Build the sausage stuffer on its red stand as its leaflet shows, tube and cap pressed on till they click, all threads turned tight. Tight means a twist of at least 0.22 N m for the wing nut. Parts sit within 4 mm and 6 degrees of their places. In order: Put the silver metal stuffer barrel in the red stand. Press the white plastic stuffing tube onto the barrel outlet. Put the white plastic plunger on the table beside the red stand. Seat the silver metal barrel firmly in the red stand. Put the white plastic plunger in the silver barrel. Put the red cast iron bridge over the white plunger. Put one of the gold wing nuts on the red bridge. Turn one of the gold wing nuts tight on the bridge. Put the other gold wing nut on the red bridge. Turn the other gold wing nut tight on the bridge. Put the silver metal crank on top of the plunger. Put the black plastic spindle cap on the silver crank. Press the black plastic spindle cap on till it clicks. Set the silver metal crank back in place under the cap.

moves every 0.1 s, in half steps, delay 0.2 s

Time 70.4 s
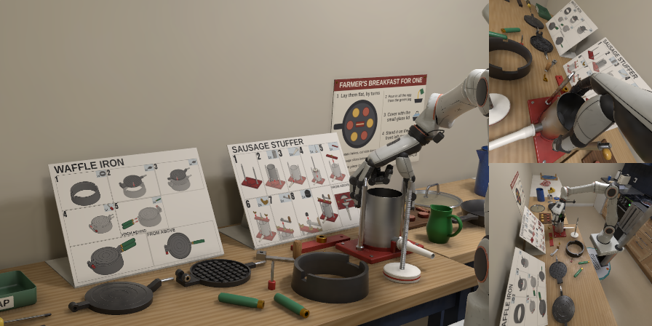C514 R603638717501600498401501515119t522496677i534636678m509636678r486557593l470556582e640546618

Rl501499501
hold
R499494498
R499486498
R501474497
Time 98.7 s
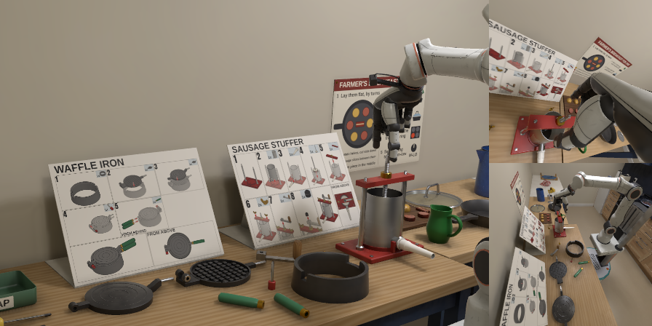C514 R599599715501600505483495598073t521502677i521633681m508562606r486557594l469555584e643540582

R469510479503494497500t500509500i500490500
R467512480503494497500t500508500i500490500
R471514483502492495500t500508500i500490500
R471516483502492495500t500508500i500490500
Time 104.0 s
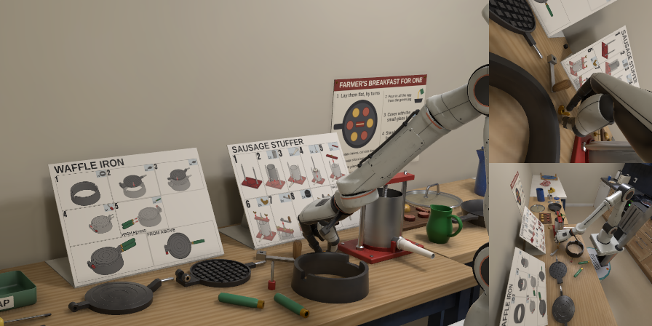C514 R559666694523590538430488571005t521547677i522585678m509562605r486557594l469555585e630542596

hold
Rt500505500i500496500
Rt500504500i500496500
Rt500504500i500496500
Rt500504500i500496500
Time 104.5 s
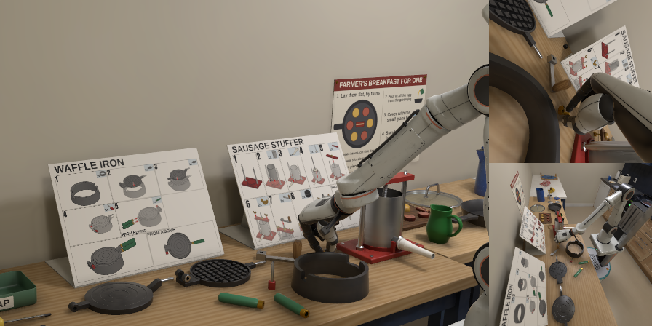C514 R559666694523590538430488571000t521551677i523582678m509562605r486557594l469555585e630542596

Rt500504500i501496500
Rt500500499i500498500
Rt501503499i501497499m500500499r500500499l501500499
Rt501507497i501493497m500500496r500500496l501501497
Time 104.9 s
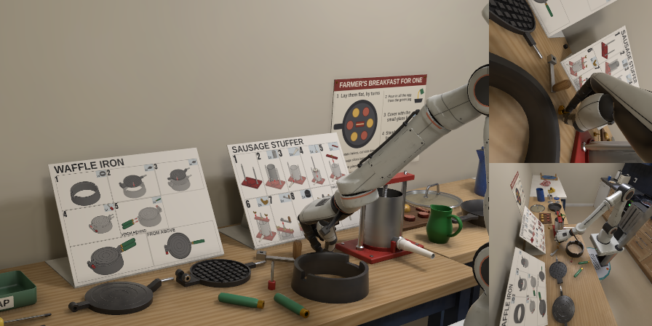C514 R559666694523590538430488571000t521555677i523578678m509562605r486557594l469555585e630542596

Rt501510497i501491497m500500495l501501496
Ri501492497m500500495r500500496l501501496
Rm500500496r500500496l501501496
Rm500500496r500500496
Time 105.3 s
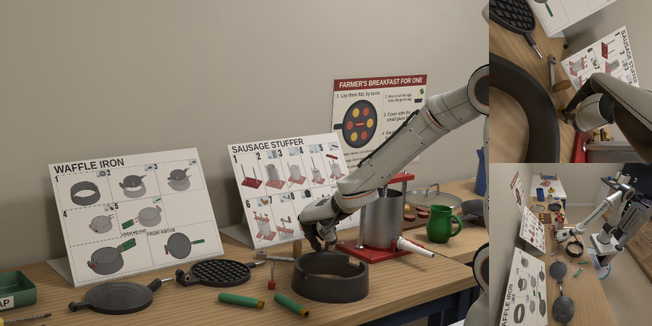C514 R559666694523590538430488571000t522556676i523577678m509562601r486557591l470556582e630542596

Rm500500496r500501496l500501497
Rm500500496r500501496l500501497
Rm500500496r500501496l500501497
R502494499m500500496r499501496l500501497
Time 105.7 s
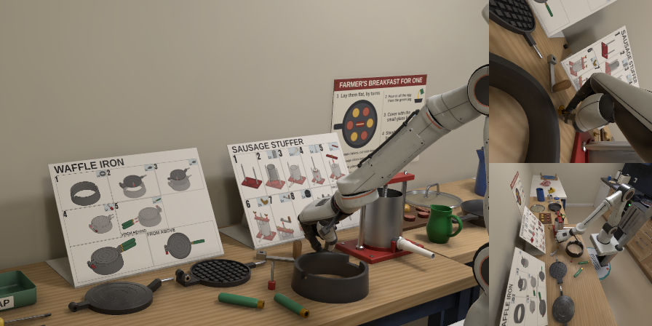C514 R559666694523590538430488571000t522556676i523577678m509562596r486557586l470557577e630542596

R502484499m500501496r499501497l500501497
R500466500
R500442500500504500500m500501498r500502499
R503422501500512500500
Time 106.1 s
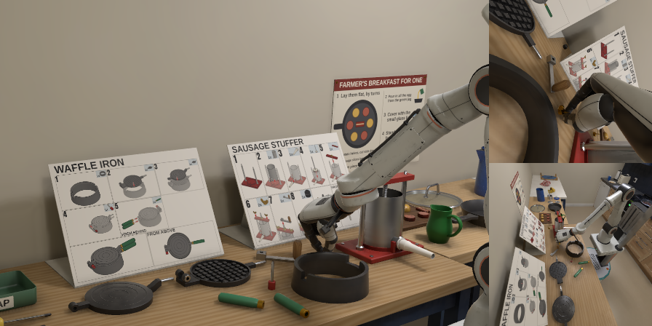C514 R560665694523590538430488571000t522556676i523577678m509563591r486558581l469559573e630542596

R504408501498518501500
R508404504497522499500r499502499
R513402506499526498500
R520402508499530498500
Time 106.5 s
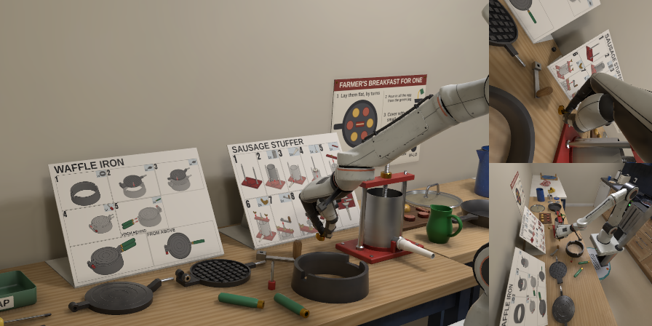C514 R560649694525590536436487576000t522556676i523577678m509564589r486560580l469559572e637541590

R530404513499532498500
R540412518499532498500
R548414521499532498500
R555418525499532498500
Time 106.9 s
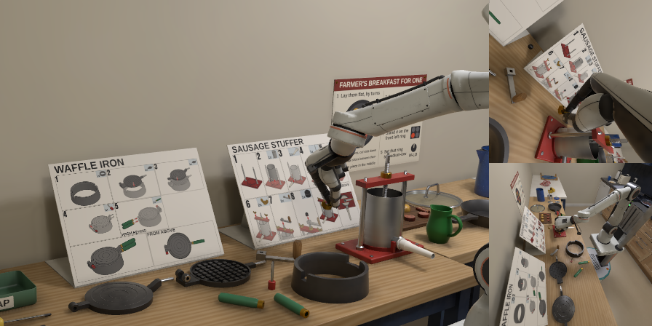C514 R564628696532590530453487588000t522556676i523577678m509564589r485561579l469559572e640540587

R562426527499530498500
R570434531499528498500
R577446532501524497500
R564476526501518497500
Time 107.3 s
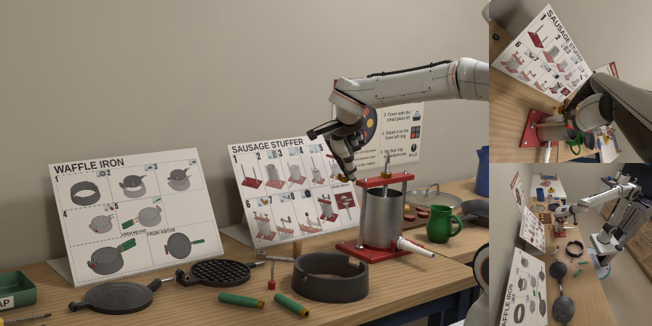C514 R576611700537590522474488596000t522556676i523577678m509564589r485561579l469559572e641540586

R539512516501512497500
R517530507
R505526502
R502512499501502497500
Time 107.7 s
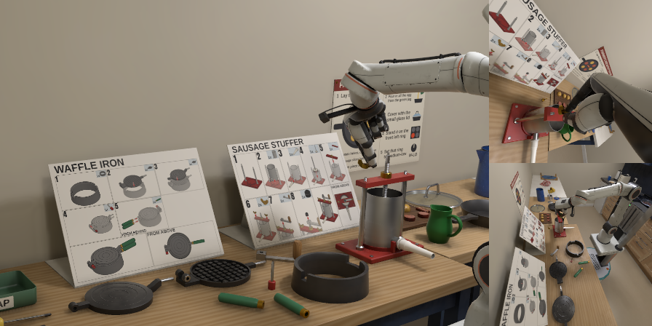C514 R588605705540590516487488598000t522556676i523577678m509564589r485561579l469559572e642540585

hold
hold
hold
hold
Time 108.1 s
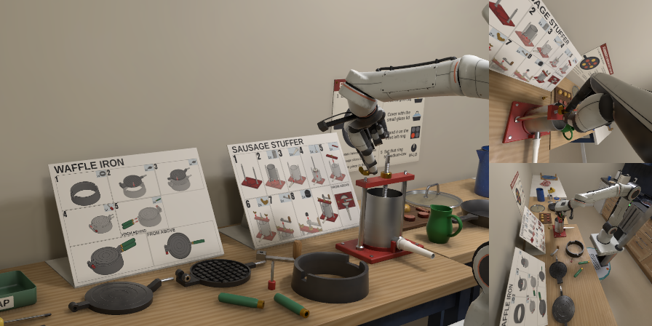C514 R589609705541590516489487599000t522556676i523577678m509564589r485561579l469559572e641540586

hold
R502502499
R503504501501500502500
R503506501503500501500
R502508499
R500508500
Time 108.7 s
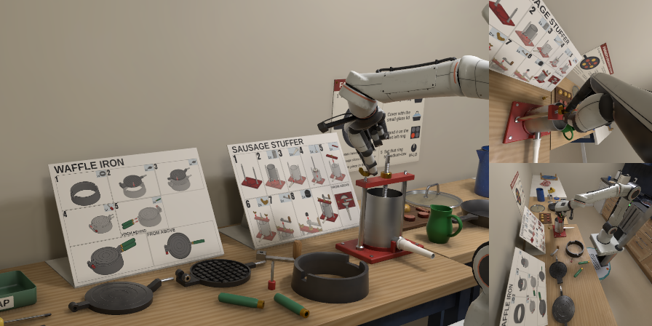C514 R589610706541590516489487599000t522556676i523577678m509564589r485561579l469559572e641540586

R500508500
R502506499
R502504499
hold
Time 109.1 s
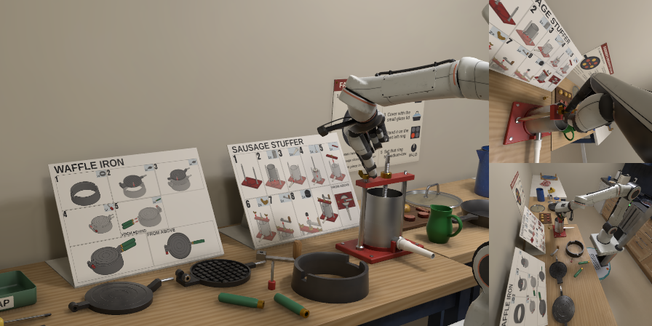C514 R589612706541590517489486598000t522556676i523577678m509564589r485561579l469559572e641540586

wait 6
Rt501504499i501496499
R503500501501500502500t500499500i500499500
Ri500501500
R502502499499500503500t500499500i500502500
R503500497496498508500t500498500i499503500
R505498496495498515500t500497500i499503500
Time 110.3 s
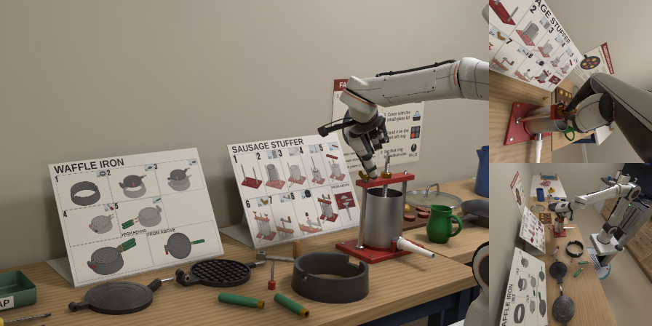C514 R589612706540590517489486598000t521554676i523577678m509564589r485561579l469559572e641540586

R507496495493500517500t500491500i498509500m500498504r500498505l501498505
R505496496491500518500t500487500i498517499m500497506l500498505
R505494496492498520500t500484500i498520499m500499511r500497509l501498508
R505496496494498519500i499512500m500500508r500499506l501499506
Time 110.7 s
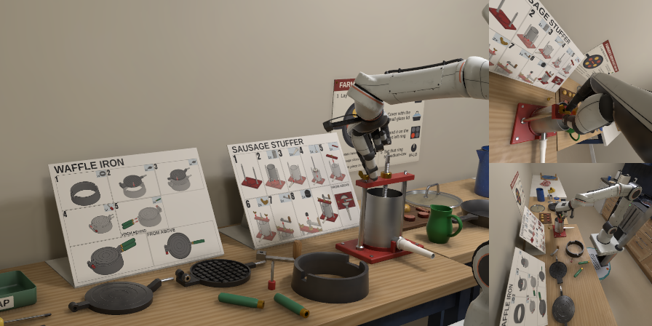C514 R589613705532594514489489599001t521550676i522582678m509563590r485560581l469558573e643540584

R507496495494498519500i500504501m499500506r500501505l501499506
R507496495492500520500m499500503r500500503l500500502
R507498495492500520500i500498500m500500503r500500503l500500502
R505498496494498519500m500501503r500499502
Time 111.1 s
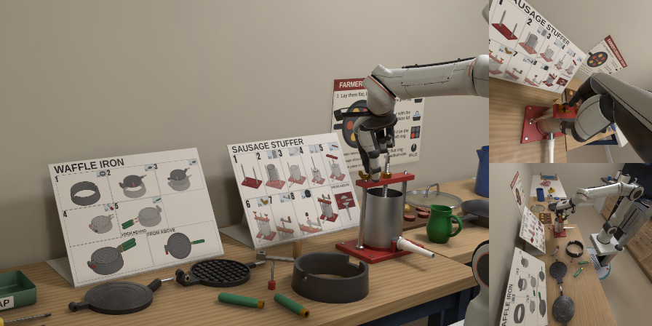C514 R589612704519598509489493599024t521535676i521601678m509561601r486558590l470556582e645541580

R506498494493498517500r500499502
R508498493493500517500i500499500
R512500485496502512500m500500501
R517498475
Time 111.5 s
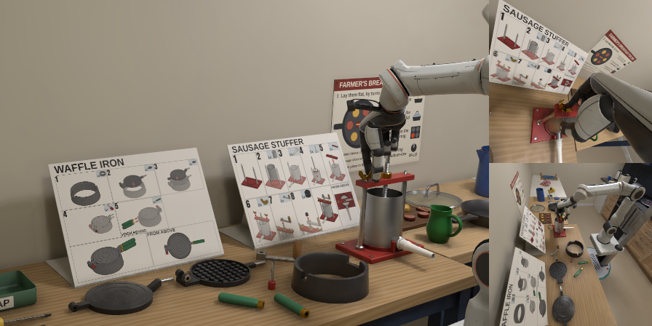C514 R590612703505600503489497599025t521534676i521600678m509562604r486558593l469556584e646541577

R509498465500504500500
R499500460499506498500
R483502464499508498500
R467500471498508501500i500495499
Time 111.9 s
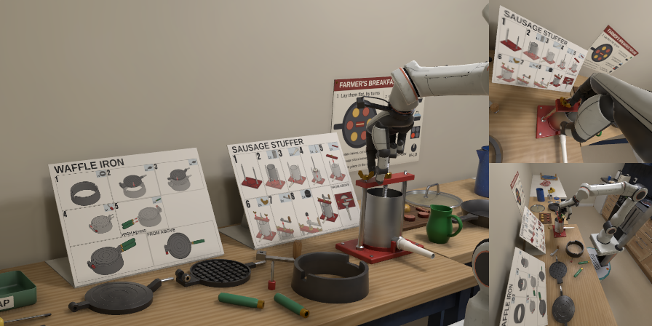C514 R592612698499600502491498600026t521534676i521602678m509562605r486557594l469556584e648542572

R458500489498506501500
R456500507497506499500i501495499
R461502522497506499500i501497500
R474502535498504501500
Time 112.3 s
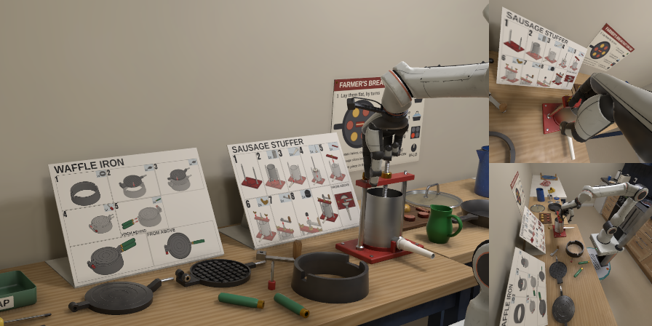C514 R586612692499600502497498600025t521534676i520600678m509562605r486557594l469556584e651542572

R493502541500504500500
R510500541500506500500i500503501
R526500531500508500500i500504501
R536500519501508502500i499505501
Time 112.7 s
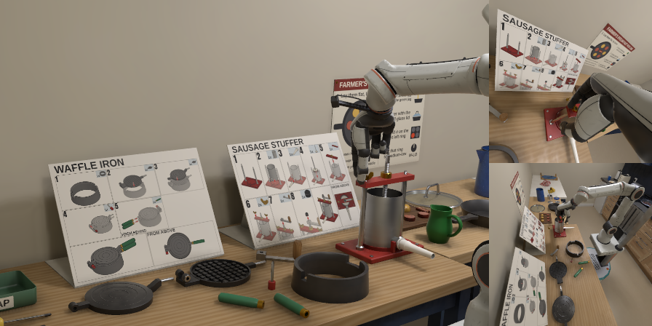C514 R580612699500600501501499600022t521534676i522594677m509561605r486557594l469556584e645541580

R540498499503506501500i499505501
R538498482502506499500
R526500470500508500500i499502500
R512500462500508500500
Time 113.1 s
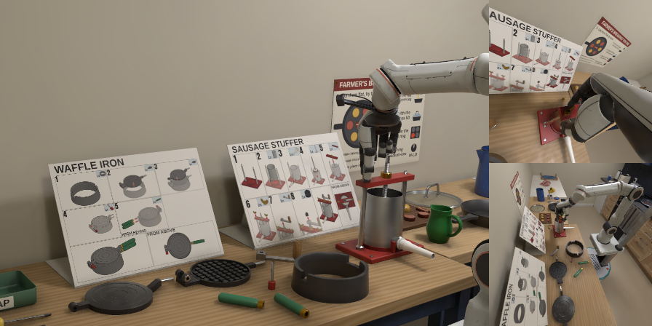C514 R587613703500600501506499600025t521534676i522599678m509562605r486557594l469556584e645541580

R494500460499508498500i499498499
R479500463499508498500i499496499
R465500478499506498500i500494499
R459500491497506499500i501493499
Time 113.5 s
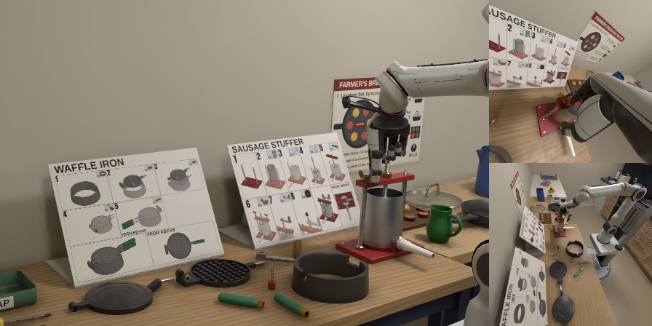C514 R590613695500600502512498599027t521534676i521604679m509562605r486557594l469556584e649541574

R457500511498506501500
R461500526498504501500i501495499
R475500538498504501500i501498500
R494502542498506501500
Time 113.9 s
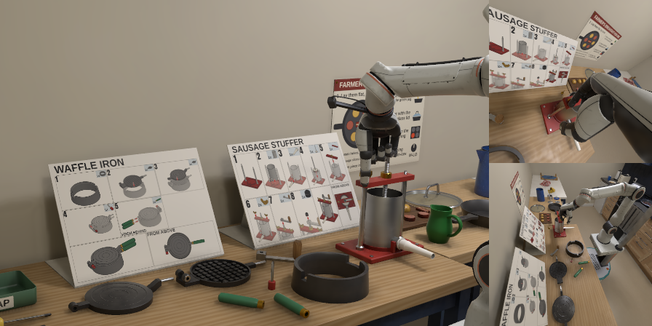C514 R582612693500600502518498598024t521534676i521598678m509561605r486557594l469556584e647541579

R514502540500506500500i500503501
R530500530500506500500i499504501
R539498514501508502500i499505501
R539498497503508501500i499505501
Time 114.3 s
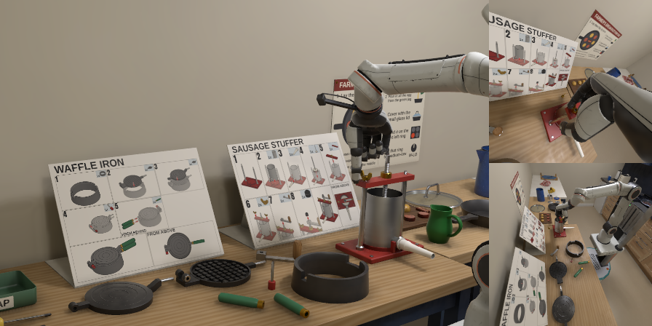C514 R580613701501600501522499597022t521534676i522594677m509562605r486557594l469556584e641540586

R535500479502506499500i499505501
R525500468500506500500
R508500461500508500500
R492500460499508498500
